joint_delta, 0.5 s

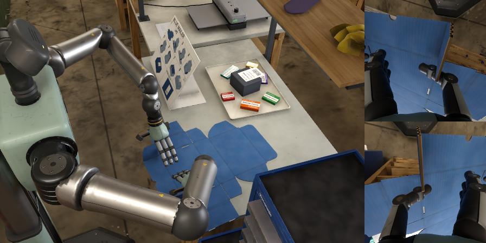R joints 88 46 -115 105 -49 5 52, 480 -154 31, -3 35 -94, -8 93 35, 63, tips 0 4 137, 23 84 142, 0 84 142, -23 84 142. L joints 83 38 -109 110 -50 -7 73, 459 70 33, 2 -35 -94, -10 93 -35, 63, tips 0 -4 136, 23 -84 142, 0 -85 141, -23 -84 141. Torso joints 814. Base. Camera 157 -859 1225, 27 64 -72, 92 -40 -1

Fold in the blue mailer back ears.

R548439496301446629427501i500500500m500500500r500500500 L562488499320449650372501t500500501i500499499m500499500r500500500 T498 B500500500
